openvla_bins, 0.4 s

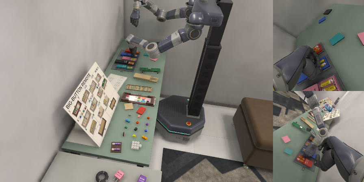R 2 -567 1728, -3 78 63, -18 61 -77, 8, tips 17 31 107, 18 63 108, 6 44 74, -10 40 66, -21 39 60. L -20 -333 1833, -3 77 63, -18 62 -76, 0, tips 18 -40 104, 20 -52 107, 6 -43 67, -10 -40 60, -21 -40 54. Base. Camera 915, 3 -77 -63

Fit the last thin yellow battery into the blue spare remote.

128 128 128 128 128 128 20 128 128 128 128 128 128 128 128 128 128 128 128 128 128 128 135 110 111 129 130 129 11 128 135 129 127 119 129 128 128 132 128 128 131 128 128 132 128 128 128
